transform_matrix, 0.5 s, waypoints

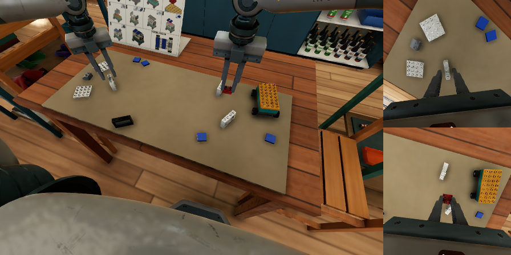R 560 14 124, 0 0 -100, 1 -100 0, 25. L 555 495 73, 0 0 -100, 65 -76 0, 34. Base. Camera 123 21 515, 52 15 -84, 27 -96 0
right matrix: 1.000 0.007 -0.002 0.560 0.007 -1.000 0.005 0.014 -0.002 -0.005 -1.000 0.124; gripper: 0.025
left matrix: 0.762 0.648 -0.001 0.555 0.648 -0.762 -0.002 0.495 -0.002 0.001 -1.000 0.073; gripper: 0.034
base: 0.000 0.000 0.000

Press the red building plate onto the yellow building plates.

right matrix: 0.996 0.094 -0.004 0.637 0.094 -0.996 0.000 -0.115 -0.004 -0.001 -1.000 0.116; gripper: 0.015
left matrix: 0.762 0.647 -0.001 0.555 0.647 -0.762 -0.002 0.495 -0.002 0.001 -1.000 0.073
